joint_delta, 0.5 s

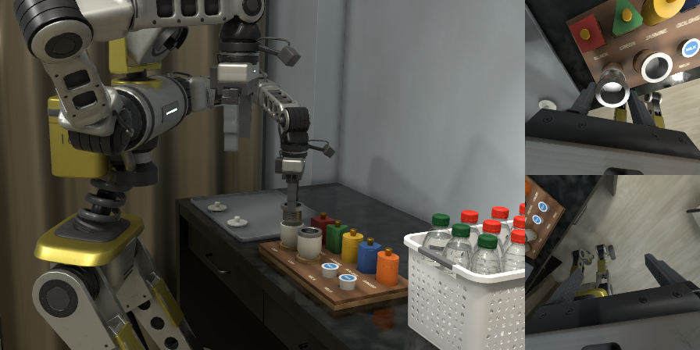R joints -8 126 37 119 -46 93 -135, 304 -265 391, 0 0 -100, 0 -100 0, 110. L joints 96 63 -106 125 -94 80 63, 351 235 138, 0 0 -100, 0 -100 0, 57. Torso joints 372. Base. Camera 485 -1259 576, -14 96 -24, 99 14 2

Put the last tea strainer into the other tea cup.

L473494488492469477504495 B500500500
